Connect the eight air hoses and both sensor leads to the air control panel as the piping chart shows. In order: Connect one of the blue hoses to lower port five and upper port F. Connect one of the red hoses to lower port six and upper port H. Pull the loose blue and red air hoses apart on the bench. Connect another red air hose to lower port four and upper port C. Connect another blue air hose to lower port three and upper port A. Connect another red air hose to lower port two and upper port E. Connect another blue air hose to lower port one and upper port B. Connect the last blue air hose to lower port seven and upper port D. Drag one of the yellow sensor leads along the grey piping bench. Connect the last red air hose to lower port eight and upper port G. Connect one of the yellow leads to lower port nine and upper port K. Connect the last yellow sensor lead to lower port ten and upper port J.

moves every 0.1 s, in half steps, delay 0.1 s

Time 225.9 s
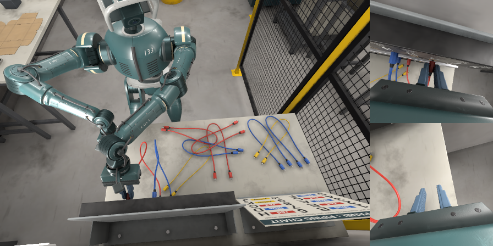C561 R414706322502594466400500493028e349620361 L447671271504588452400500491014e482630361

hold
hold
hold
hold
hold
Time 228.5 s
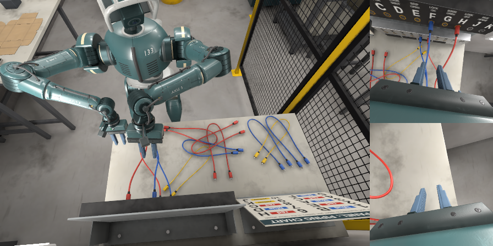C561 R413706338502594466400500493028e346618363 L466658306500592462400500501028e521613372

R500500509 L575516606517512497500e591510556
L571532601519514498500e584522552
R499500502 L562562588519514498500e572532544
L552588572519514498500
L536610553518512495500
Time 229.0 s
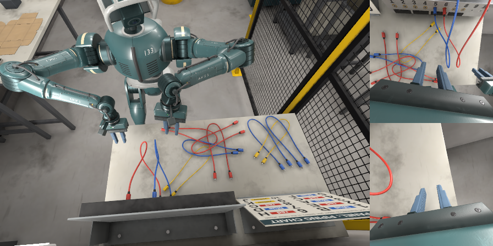C561 R413706339502594466400500493028e346618364 L483667332497597475401500513028e544616386

L524620536517512497500
L517624528515512496500e514548494
L516624526514510498500e508542493
L513614524512510497500
L512602521512508497500
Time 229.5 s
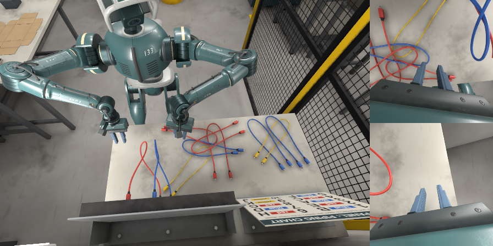C561 R413706339502594466400500493028e346618364 L489699341498599489403500523028e551629387

L508574515508506497500
L505546509504504500500
L503522504
L502512501
L502504501
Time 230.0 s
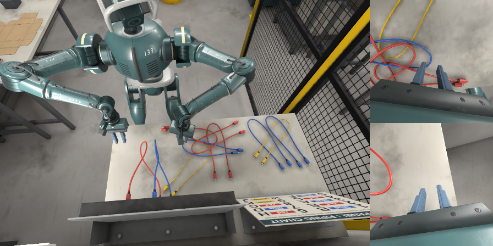C561 R413706339502594466400500493028e346618364 L490713344498600495404500527028e551636385

hold
hold
hold
L499514497501502498500
L497528496
L496538498
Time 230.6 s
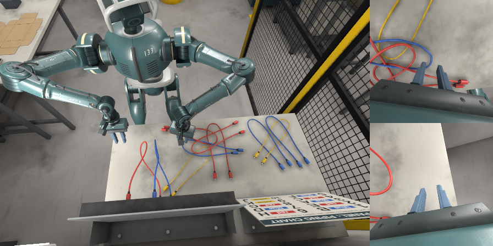C561 R413706339502594466400500493028e346618364 L490715344499600495404500528028e551637384

L498538499
L498534499
L499528497
L498516499
L500506500
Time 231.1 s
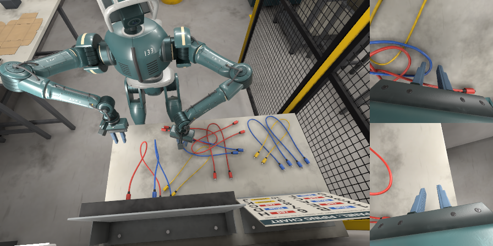C561 R413706339502594466400500493028e346618364 L490724344499600495404501528028e549641382

hold
L500500500500502500472
hold
hold
hold
hold
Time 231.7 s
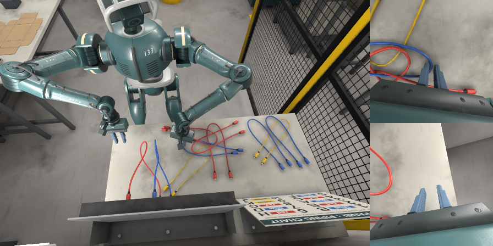C561 R413706339502594466400500493028e346618364 L490724344499600495404501529008e549642382

hold
hold
hold
L493486501e498486499
Re502494501 L485470504e495480497
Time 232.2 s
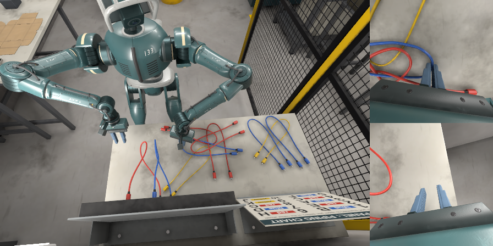C561 R413706339502594466400500493028e346618364 L490724344499600495404501529005e549642382

L473456505e490476493
L468446507e487472491
L470428507
L477410506
L486398502
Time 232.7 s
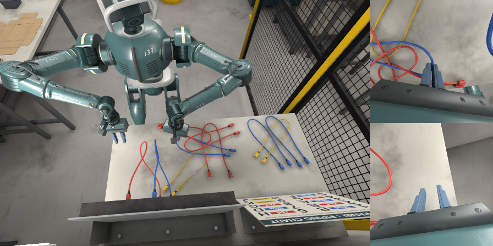C561 R413706339502594466400500493028e346617364 L483709345499600495404501529005e546635380

L491394500
L493392501e496450513
L495392502e491448513
L493392501501498498500e489450513
L493394501e486454511
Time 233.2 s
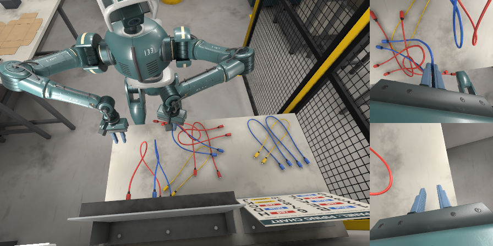C561 R413706339502594466400500493028e346617364 L480681345498600495404500529005e546623384

L493392501
L493392501
L493396501
L493400501
L493410501e476460508
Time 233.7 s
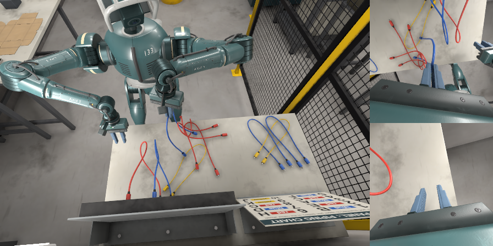C561 R413706339502594466400500493028e346617364 L478653346499600495404500528005e542612386

L496424500
L497442501
L497458501
L498478499
hold
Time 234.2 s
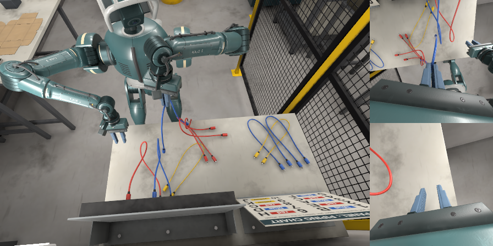C561 R413706339502594466400500493028e346617364 L477637346498600495404500528005e537605387

hold
hold
hold
hold
hold
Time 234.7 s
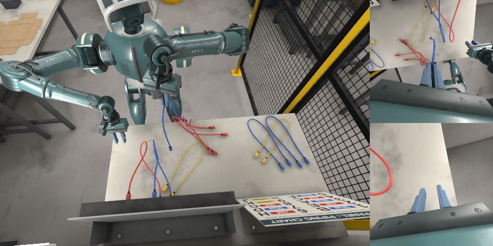C561 R413706339502594466400500493028e346617364 L477637346498600495404500528005e536604387

hold
hold
hold
hold
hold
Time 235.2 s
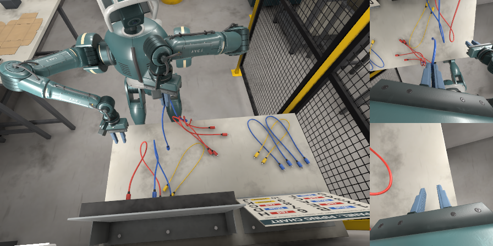C561 R413706339502594466400500493028e346617364 L477637346498600495404500528005e536604387

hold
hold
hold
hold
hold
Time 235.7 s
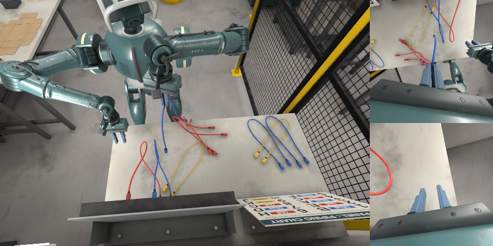C561 R413706339502594466400500493028e346617364 L477637346498600495404500528005e536604387

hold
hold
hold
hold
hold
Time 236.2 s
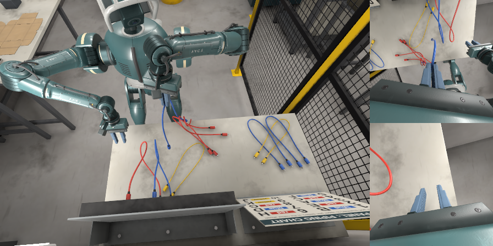C561 R413706339502594466400500493028e346617364 L477637346498600495404500528005e536604387

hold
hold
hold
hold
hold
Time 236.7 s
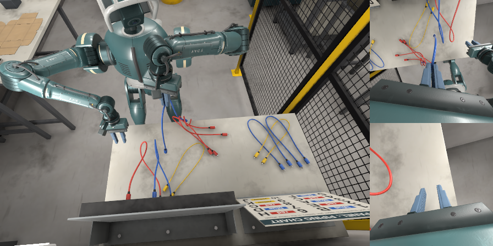C561 R413706339502594466400500493028e346617364 L477637346498600495404500528005e536604387

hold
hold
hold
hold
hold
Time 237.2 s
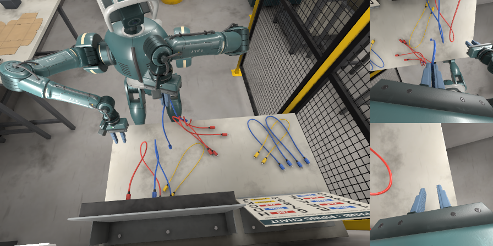C561 R413706339502594466400500493028e346617364 L477637346498600495404500528005e536604387

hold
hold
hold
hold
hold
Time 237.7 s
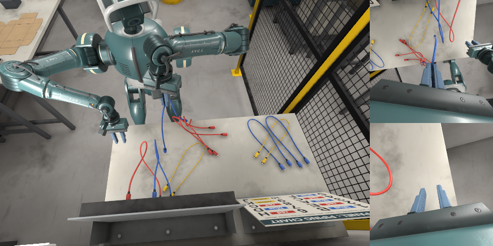C561 R413706339502594466400500493028e346617364 L477637346498600495404500528005e536604387

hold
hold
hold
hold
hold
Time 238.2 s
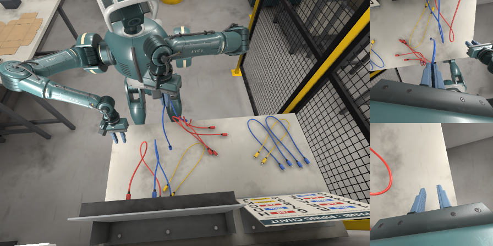C561 R413706339502594466400500493028e346617364 L477637346498600495404500528005e536604387

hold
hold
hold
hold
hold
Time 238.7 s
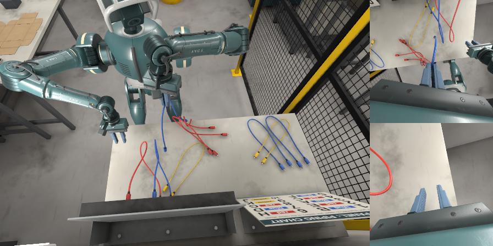C561 R413706339502594466400500493028e346617364 L477637346498600495404500528005e536604387

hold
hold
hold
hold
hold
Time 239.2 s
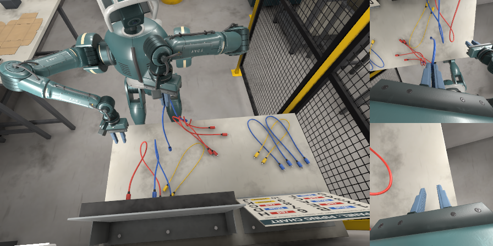C561 R413706339502594466400500493028e346617364 L477637346498600495404500528005e536604387

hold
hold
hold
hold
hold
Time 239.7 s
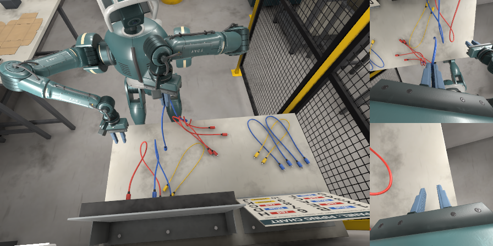C561 R413706339502594466400500493028e346617364 L477637346498600495404500528005e536604387

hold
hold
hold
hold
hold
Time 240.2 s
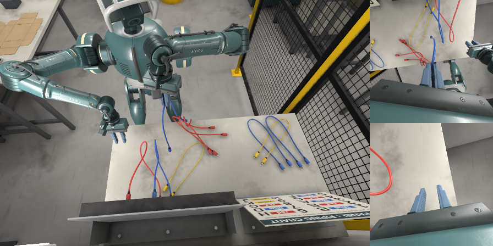C561 R413706339502594466400500493028e346617364 L477637346498600495404500528005e536604387

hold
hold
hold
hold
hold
